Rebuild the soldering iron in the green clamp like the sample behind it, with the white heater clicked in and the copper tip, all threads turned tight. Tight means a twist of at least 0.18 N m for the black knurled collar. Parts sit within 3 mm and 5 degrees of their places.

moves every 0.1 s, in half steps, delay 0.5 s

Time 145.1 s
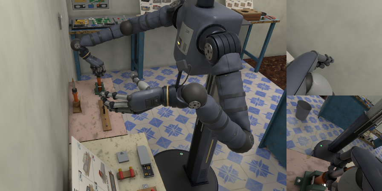C536 R433688564500600500599500489017t513530624i525563625m506563625r490540559l479540554e479620585 L486598393426505568566484573096t515512623i521394624m504394625r487393622l472396602e591651395

R503500503499610502500
R503500503499612502500r500501499l500501499
R503500503500612500500
R503500500499602502500e564464563
R503500500499588502500
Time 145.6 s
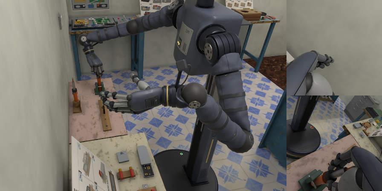C536 R433688564500600501559500419017t514530624i525563625m506563625r490541557l479540552e487622597 L486598394426505568566484573096t515512623i521394624m504394625r487393622l472396602e591651395

R503500500500578500500
R503500500500572500500
R503500500499566502500
R504500498499562502500e523506510
R505500497500564500500e530538499
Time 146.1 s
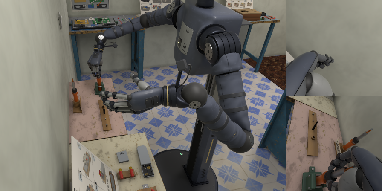C536 R433688564500600501466501406018t514531624i525563625m506563625r490542556l478542551e506618617 L486598394426505568566484573096t515512623i521394624m504394625r487393622l472396602e591651395

R504500495500572500500e534568485
R503502497500582500500t508528489i496484494r500501500e532584472
R501500498500578500500
R501500498502566501500
R501500498503560500500
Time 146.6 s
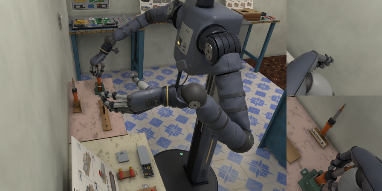C536 R434688564500600500417500444017t514531624i525563625m506563625r490542556l478542551e513613623 L486598394426505568566484573096t515512623i521394624m504394625r487393622l472396602e591651395

R502500501501558498500
R502502504501556498500i498487495m499483493
R502502504501554498500
R502500504501556498500
R503500505501556498500t510528489m499481491
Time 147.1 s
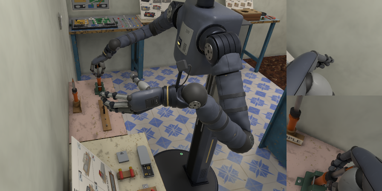C536 R434688563499600499400499506017t513531624i523562625m506564626r490543556l478542551e519630617 L486598393426505567566484573096t515512623i521394624m504394625r487393622l472396602e591651395

R503502505501542498500
R503502505501520498500
R505500504501506498500
Rt514528489
hold
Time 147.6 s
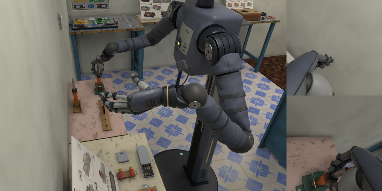C536 R433688563499600499416500554017t511531624i524560625m506566626r490543556l478542551e517643605 L486598393426505567566484573096t515512623i521394624m504394625r487393622l472396602e591651395

Rt515528489m498480491
R502498501500500500500
Rt516528489
hold
Rt517529488
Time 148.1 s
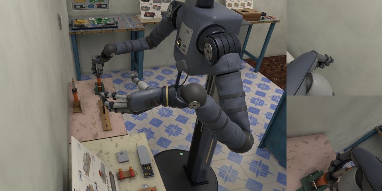C536 R433688563499600500424500565017t510531624i524560624m508566626r490543556l478542551e515646599 L486598393426505568566484573096t515512623i521394624m504394625r487393622l472396602e591651395

hold
R502500501500500500500
R504500501t494522490i498489496m498482492
Rt491508497i499490497m498484494
hold
Rt494507497m499486494
Rt493503498i498492497m500489494r500500501
